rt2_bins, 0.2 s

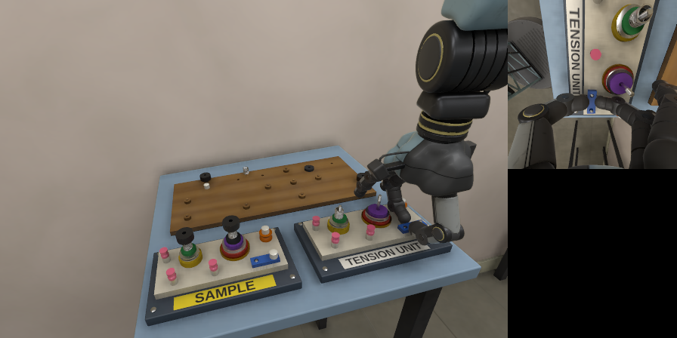R 394 -230 37, 5 -3 -100, 84 -54 6, 8, tips 0 -17 158, 30 108 169, 0 14 160, -30 110 169. Base. Camera 307 201 382, 64 -59 -50, -71 -70 -8

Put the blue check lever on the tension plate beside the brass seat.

0 128 128 127 128 128 128 240 128 126 128 128 128 128 128 130 128 128 124 130 128 128 128
